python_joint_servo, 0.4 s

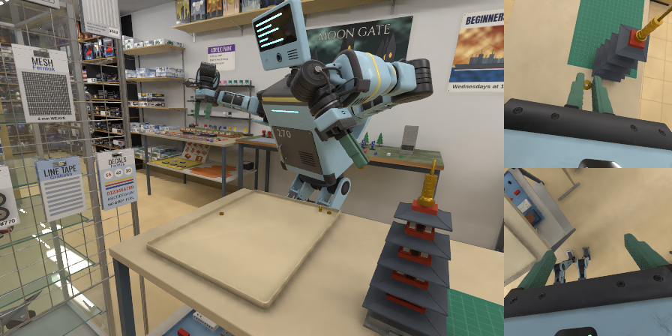R joints 132 60 -76 119 -79 104 -119, 438 -278 314, 17 0 -98, 0 -100 -1, 110. L joints 154 61 -128 89 77 -111 -54, 471 572 271, -22 59 -78, 94 34 -1, 14. Torso joints 403. Base. Camera 976 865 386, -58 -78 -25, -81 59 3
right.servo_j([2.300, 1.040, -1.333, 2.078, -1.378, 1.815, -2.069])
right.gripper.move(0.110)
left.servo_j([2.687, 1.071, -2.240, 1.547, 1.338, -1.933, -0.943])
left.gripper.move(0.014)
torso.move(0.403)
base.move(0.000, 0.000, 0.000)

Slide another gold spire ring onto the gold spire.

right.servo_j([2.299, 1.040, -1.334, 2.078, -1.378, 1.815, -2.070])
left.servo_j([2.626, 0.962, -2.165, 1.060, 1.221, -1.846, -1.355])
left.gripper.move(0.000)
